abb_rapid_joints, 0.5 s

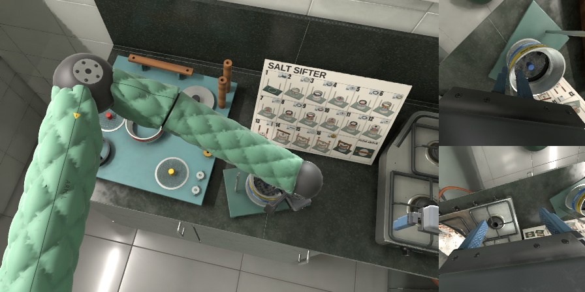R joints 102 82 -102 131 -89 89 -131, 548 -424 304, 0 0 -100, 0 100 0, 110. L joints 94 14 -113 111 81 -72 51, 607 -117 133, 8 7 -99, 74 67 10, 20. Torso joints 800. Camera 333 3 1088, 37 9 -93, 24 -97 0
T_ROB_R: MoveAbsJ [102.2,81.6,-101.9,131.1,-89.0,88.9,-130.7], vmax, fine, tool0;
T_ROB_R: g_MoveTo 110.0;
T_ROB_L: MoveAbsJ [94.3,13.6,-113.0,111.0,81.4,-72.2,51.0], vmax, fine, tool0;
T_ROB_L: g_MoveTo 20.3;
Set_torso [800.3];

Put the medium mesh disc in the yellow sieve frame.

T_ROB_R: MoveAbsJ [102.2,81.6,-101.9,131.1,-89.0,89.0,-130.6], vmax, fine, tool0;
T_ROB_L: MoveAbsJ [100.7,21.2,-109.4,117.2,87.9,-75.0,51.6], vmax, fine, tool0;
